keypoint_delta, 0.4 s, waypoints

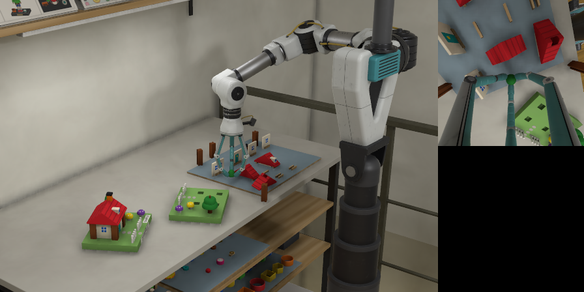R 44 960 2160, 0 100 0, -3 0 -100, 20, tips 0 -16 199, 14 8 200, -14 8 199. Base. Camera 1001, 0 37 93, 100 0 0

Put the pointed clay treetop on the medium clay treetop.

R475440412499500485500500515t500505499i493495498m507496498 B500500500
